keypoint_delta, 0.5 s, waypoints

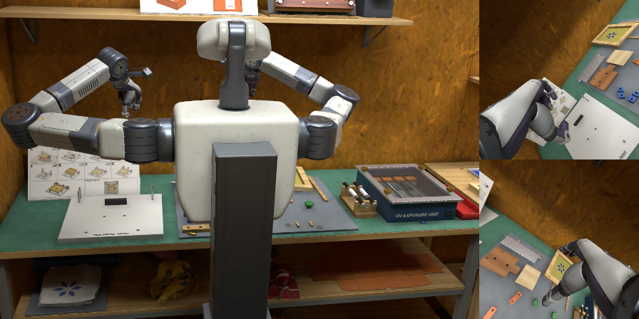R 29 463 1773, 0 100 0, -16 0 99, 96, tips 15 -12 123, 21 106 124, 4 106 125, -13 107 122, -28 104 102. L -339 471 1614, -4 100 4, -20 3 -98, 32, tips 16 -13 112, 16 -78 109, 6 -44 74, -10 -40 66, -22 -38 60. Base. Camera 869, 1 36 93, 100 -4 0

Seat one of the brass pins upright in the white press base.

R500500500 L574596473484499531512498498t500492494i501508498m500500499r500500498l501499499
